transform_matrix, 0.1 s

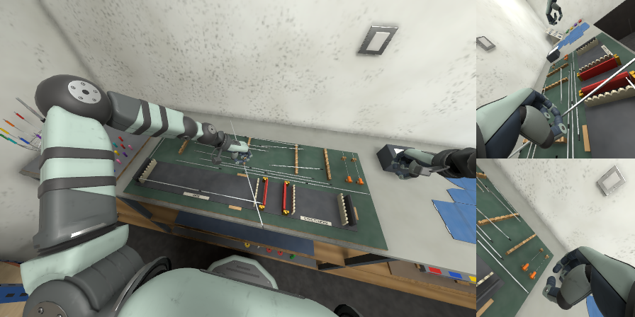R 489 -399 219, 1 2 -100, 100 0 1, 3, tips 15 28 90, 15 51 92, 5 37 62, -9 34 56. L 504 74 116, -7 -20 -98, -52 84 -13, 0, tips 14 -33 90, 16 -44 92, 5 -36 58, -8 -34 52. Base. Head 12 52. Camera 128 15 627, 60 13 -79, 21 -98 0
right matrix: -0.003 1.000 0.005 0.489 1.000 0.003 0.015 -0.399 0.015 0.005 -1.000 0.219; gripper: 0.003; thumb: 0.015 0.028 0.090; index: 0.015 0.051 0.092; middle: 0.005 0.037 0.062; ring: -0.009 0.034 0.056
left matrix: -0.852 -0.519 -0.065 0.504 -0.499 0.844 -0.195 0.074 0.157 -0.134 -0.979 0.116; gripper: 0.000; thumb: 0.014 -0.033 0.090; index: 0.016 -0.044 0.092; middle: 0.005 -0.036 0.058; ring: -0.008 -0.034 0.052
base: 0.000 0.000 0.000
head: 0.210 0.905

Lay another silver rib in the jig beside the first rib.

right matrix: -0.003 1.000 0.005 0.489 1.000 0.003 0.014 -0.400 0.014 0.005 -1.000 0.219; middle: 0.005 0.037 0.063
left matrix: -0.949 -0.289 -0.123 0.490 -0.267 0.948 -0.173 0.096 0.167 -0.131 -0.977 0.115; thumb: 0.015 -0.034 0.090; index: 0.016 -0.043 0.091; middle: 0.005 -0.036 0.059
